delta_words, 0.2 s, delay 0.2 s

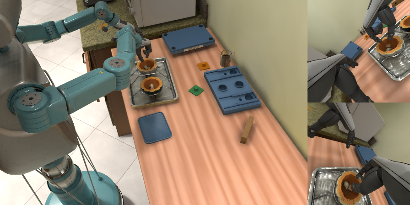R -122 867 1126, 0 100 0, 61 0 79, 9, tips 15 30 125, 15 64 126, 6 43 74. L -204 868 1263, 0 100 0, -98 0 -18, 96, tips 15 17 120, 21 -108 123, 4 -111 123. Base. Camera 969, -6 72 69, 100 9 0

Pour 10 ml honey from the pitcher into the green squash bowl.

R right 0 open 1t500500500i500500500m500500500 L right 0t501500500i500497498m500500500 B507515460
